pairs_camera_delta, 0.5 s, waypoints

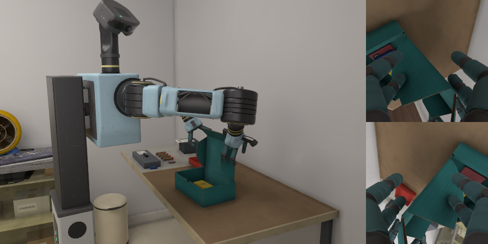R 214 136 1242, 10 74 66, -59 58 -57, 63, tips 19 -40 131, 19 40 131, -19 40 131, -19 -40 131. L 100 104 1432, 51 86 -3, 86 -50 10, 63, tips 19 40 131, 19 -40 131, -19 -40 131, -19 40 131. Base. Camera 541, -1 -98 -17

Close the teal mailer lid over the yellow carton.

R: position x=-6 y=+4 z=-2 rotation rx=+0.0 ry=+1.5 rz=+0.4 grip=-15 thumb thumb_x=+0 thumb_y=+10 thumb_z=+0 index index_x=+0 index_y=-5 index_z=+0 middle middle_x=+0 middle_y=-11 middle_z=+0 ring ring_x=+0 ring_y=+5 ring_z=+0 | L: position x=-4 y=+4 z=-3 rotation rx=-0.3 ry=+1.0 rz=+0.2 grip=-19 thumb thumb_x=+0 thumb_y=-10 thumb_z=+0 index index_x=+0 index_y=+10 index_z=+0 middle middle_x=+0 middle_y=+11 middle_z=+0 ring ring_x=+0 ring_y=-5 ring_z=+0 | base forward=+0 left=+0 turn_left=+0.0
